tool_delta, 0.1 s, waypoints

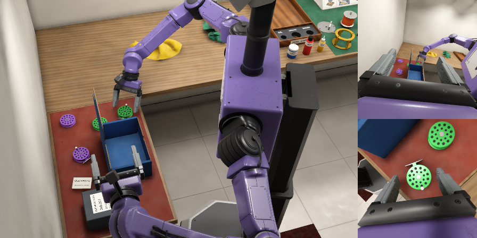R -189 1384 1273, -17 86 -47, -94 0 34, 85. L -143 937 684, -27 7 96, 96 -3 27, 94. Base. Camera 1429, 2 75 66, 100 -3 0

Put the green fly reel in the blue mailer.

R493501524499500501500 L500500500500500500500 B501500500
